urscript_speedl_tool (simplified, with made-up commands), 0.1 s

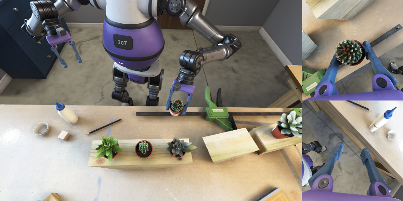R -355 449 510, 30 82 -49, -85 0 -53, 49. L 116 531 315, -21 80 -56, -94 0 35, 54. Camera 1516, 1 83 56, 100 -2 0

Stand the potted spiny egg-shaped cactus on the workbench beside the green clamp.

right: speedl(in_tool([0.001, -0.001, 0.001, 0.00, 0.00, 0.00]), a=5)
right: rq_move(130)
left: speedl(in_tool([0.148, 0.160, 0.110, -0.13, 0.02, 0.16]), a=5)
left: rq_move(126)
